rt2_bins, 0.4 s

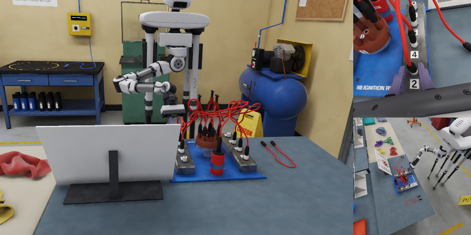R 762 -55 97, 68 12 -73, 18 -98 0, 26. Base. Camera 2012 -248 605, -93 14 -33, 14 99 4

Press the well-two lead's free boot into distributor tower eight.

0 105 122 154 122 155 137 196 128 128 128
